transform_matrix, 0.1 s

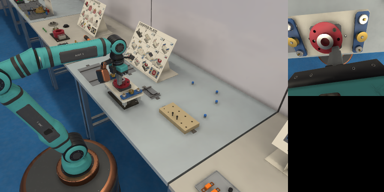R 381 44 987, 1 0 -100, 36 -93 1, 0. Base. Camera 110 -1021 1700, 29 75 -59, 93 -37 -1
matrix: 0.932 0.363 0.006 0.381 0.363 -0.932 -0.004 0.044 0.005 0.006 -1.000 0.987; gripper: 0.000
base: 0.000 0.000 0.000

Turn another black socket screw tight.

matrix: 0.933 0.359 -0.001 0.381 0.359 -0.933 -0.001 0.045 -0.001 0.001 -1.000 0.987
